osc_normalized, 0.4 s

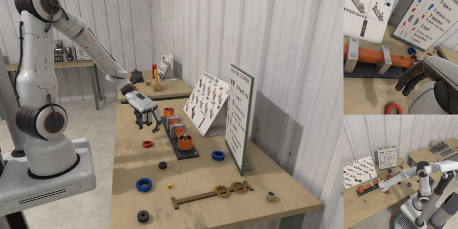R 466 168 88, 0 0 -100, 68 -74 0, 60, tips 21 25 176, 33 107 178, 9 107 178, -14 57 94, -30 56 85. Base. Camera 201 -772 549, 36 85 -38, 92 -40 -3

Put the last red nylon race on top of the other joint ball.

[-0.142, -0.147, -0.071, 0.007, 0.003, -0.081, 0.12, 0.000, 0.000, 0.000, 0.000, 0.000, 0.000, 0.000, 0.000, 0.000, 0.000, 0.000, 0.000, 0.000, 0.000, 0.000, 0.000, 0.000, 0.000]
